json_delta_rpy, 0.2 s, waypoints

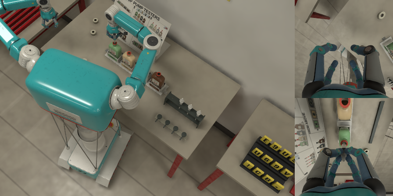R 456 7 222, 0 1 -100, -50 86 1, 10, tips 0 -11 122, 11 0 123, 0 12 122, -12 0 123. L 350 362 279, -1 1 -100, 97 -24 -1, 50, tips 0 31 123, 32 0 123, 0 -32 123, -31 0 123. Base. Camera -539 -561 1796, 40 13 -91, 39 -92 4

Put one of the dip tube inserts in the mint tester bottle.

{"right": {"position": {"x": -1.3, "y": 0.0, "z": -8.9}, "grip": 0.00, "thumb": {"thumb_x": 0.0, "thumb_y": 8.9, "thumb_z": -5.1}, "index": {"index_x": -16.9, "index_y": 0.0, "index_z": -10.6}, "middle": {"middle_x": 0.0, "middle_y": -14.9, "middle_z": -8.8}, "ring": {"ring_x": 16.9, "ring_y": 0.0, "ring_z": -9.8}}, "left": {"position": {"x": -0.1, "y": -0.1, "z": 0.0}, "rotation": {"roll": 0.0, "pitch": 0.1, "yaw": 0.0}, "thumb": {"thumb_x": 0.0, "thumb_y": -0.2, "thumb_z": -0.2}, "index": {"index_x": -0.4, "index_y": 0.0, "index_z": -0.1}, "middle": {"middle_x": 0.0, "middle_y": -0.5, "middle_z": 0.0}, "ring": {"ring_x": -0.7, "ring_y": 0.0, "ring_z": -0.1}}}
